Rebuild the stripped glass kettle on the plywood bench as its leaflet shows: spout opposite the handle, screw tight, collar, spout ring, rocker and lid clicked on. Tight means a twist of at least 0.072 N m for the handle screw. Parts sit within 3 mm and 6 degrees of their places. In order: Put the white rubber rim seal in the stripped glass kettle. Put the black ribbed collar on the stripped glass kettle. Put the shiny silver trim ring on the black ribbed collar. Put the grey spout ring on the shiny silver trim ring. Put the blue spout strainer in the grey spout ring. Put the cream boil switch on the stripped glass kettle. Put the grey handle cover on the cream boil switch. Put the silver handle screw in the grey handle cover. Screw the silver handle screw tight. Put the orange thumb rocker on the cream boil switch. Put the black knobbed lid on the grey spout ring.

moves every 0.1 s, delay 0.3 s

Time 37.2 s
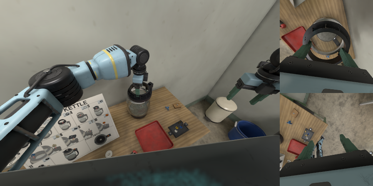C545 R616586321500600500595500469082e646544251 L499601353501600501518499598089e442548301

L494511502
L494513501
L495514500
L496513498
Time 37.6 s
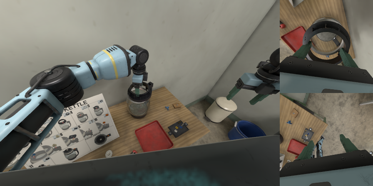C545 R616586321500600500595500469082e646544251 L499602355501600501519499598089e442548302

L496515498
L496518499
R500501502 L500501502500500500500
hold
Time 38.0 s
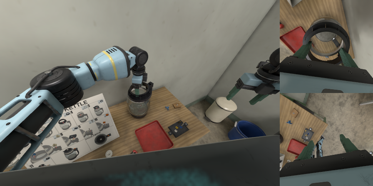C545 R616586321500600500595500469082e646545252 L498603355502600502518497598089e442549302

hold
hold
L499501499498500501500
hold
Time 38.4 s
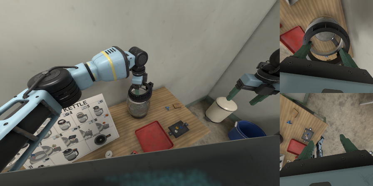C545 R616586320500600500595500469082e646544250 L499603355503600504519496598089e440549301

hold
L499500500
hold
hold
L500500499
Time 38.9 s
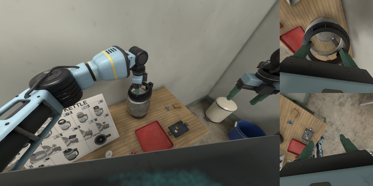C545 R616586320500600500595500469082e646544251 L499603355502600503518497598089e441549301

L500499499
L500498500
L499499500
L499502498498500501500
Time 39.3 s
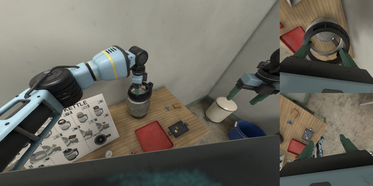C545 R616586320500600500595500469082e646544251 L498602355502600502518497598089e441549301

L498505497497500502500
L499506497497500502500
L498509497497500502500
L498511497
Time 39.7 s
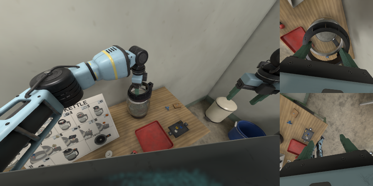C545 R616586320500600500595500469082e646544251 L498602355501600501518499598089e442549301

L498514497
L498515497
L498517497
L500501501500500500500
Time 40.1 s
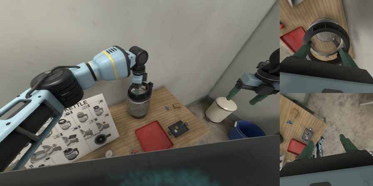C545 R616586321500600500595500469082e646544251 L498603355502600502518498598089e442549302

R501501502
L501501502
hold
hold
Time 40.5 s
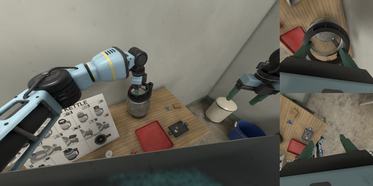C545 R616587320500600500595500469082e646544251 L498603355503600504518495598089e440550301

hold
L500500500
L500499500
hold
hold
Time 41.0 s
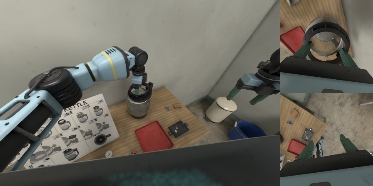C545 R616586320500600500595500469082e646544251 L498603355503600503518496598089e440550301

hold
hold
L500499500
L500498500
hold
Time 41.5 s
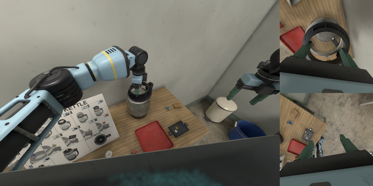C545 R616586320500600500595500469082e646544250 L498603355502600503518497598089e441550301

hold
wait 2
L498501499499501501500
L496503499499502502500
L495504499499503503500
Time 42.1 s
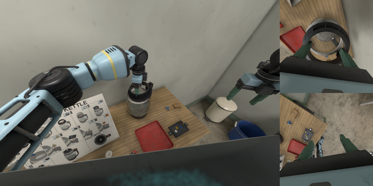C545 R616586320500600500595500469082e646544251 L498602355502600503518497598089e441549301

L495504498498503503500
L494505498497503503500
L494507497497503504500
L494510497497502504500
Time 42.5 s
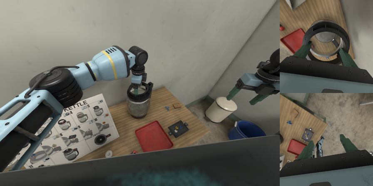C545 R616586320500600500595500469082e646544251 L497602355500600502521498598089e441549301

L495512497
L499506499
L500505499
L500506499
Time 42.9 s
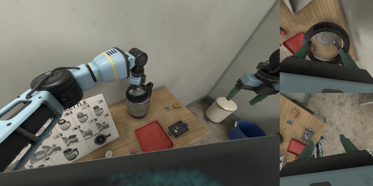C545 R616587320500600500595500469082e646544251 L495605354496600500524501597089e441550301

L500506500
L499507500
L499506501
L499508500
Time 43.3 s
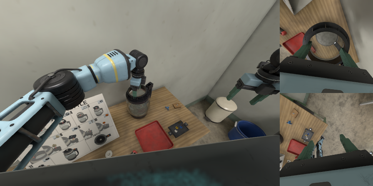C545 R616587320500600500595500469082e646544251 L495608354496600499524502597089e442552301

L499510500
L499512500
L499515500
L499501501
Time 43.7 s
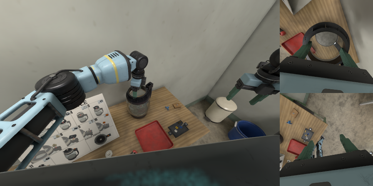C545 R616587321500600500595500469082e646544251 L495608354495600500524501597089e442552301

hold
L499500501500500499500
hold
hold
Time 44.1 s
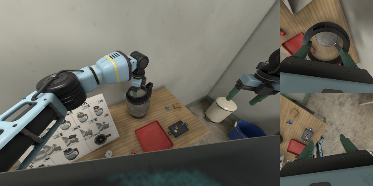C545 R616587320500600500595500469082e645544250 L495608354495600499524502597088e443552301

hold
L498500501
L498499500
hold
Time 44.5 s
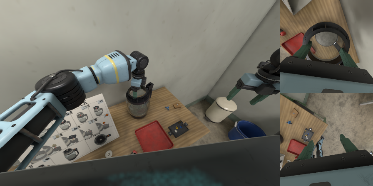C545 R616586320500600500595500469082e646544251 L495608354495600500524501597089e443552301

hold
hold
L499488501
L499479501
L499483501
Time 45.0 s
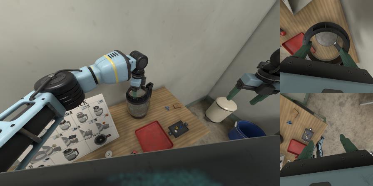C545 R616586320500600500595500469082e646544250 L495608354495600499524502597089e442552301

L500495499
hold
hold
hold
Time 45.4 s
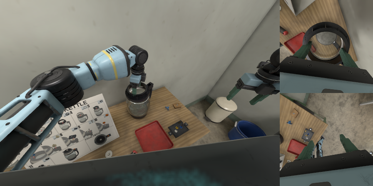C545 R616586320500600500595500469082e646544251 L495602354495600500524502597089e442549301

L500500500
hold
L501503500500500501500
L502505500500501503500
L503505500500501503500
L503504500500500503500
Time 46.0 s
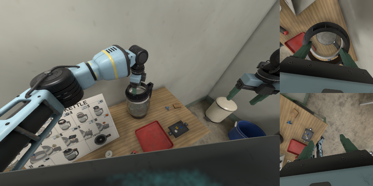C545 R616586320500600500595500469082e646544251 L495602354495600500524502597089e442549301

L501505500
L500506500
L500506500
L500506500
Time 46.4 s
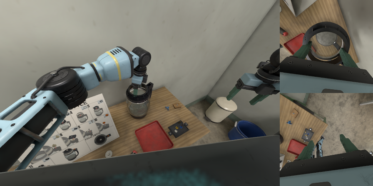C545 R616587320500600500595500469082e646544251 L496604354491600499524503597089e446550301

L500506500
L500506500
L500506500
L500506500
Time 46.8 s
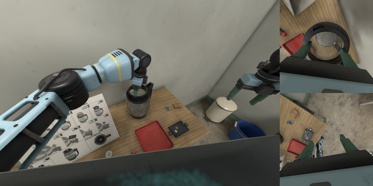C545 R616587320500600500595500469082e646544251 L496607354491600500524503597089e446551301

L500506500
L500507500
R500501501 L500509500
L500511500
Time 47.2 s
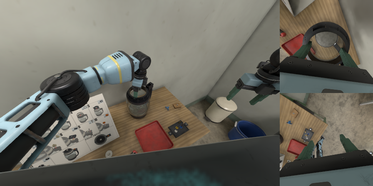C545 R616586321500600500595500469082e646544251 L496608354491600500525503597089e446552301

L500514500
L500501501499500500500
hold
hold
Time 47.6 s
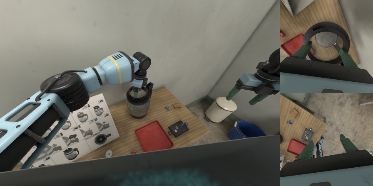C545 R616587321500600500595500469082e646545252 L496609355491600501524501597089e446553301

L500501500
hold
hold
L500500500
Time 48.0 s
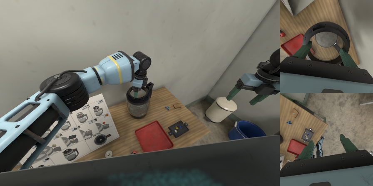C545 R616587320500600500595500469082e646544251 L496609354490600500524502597089e446553301

L500499500
hold
hold
hold
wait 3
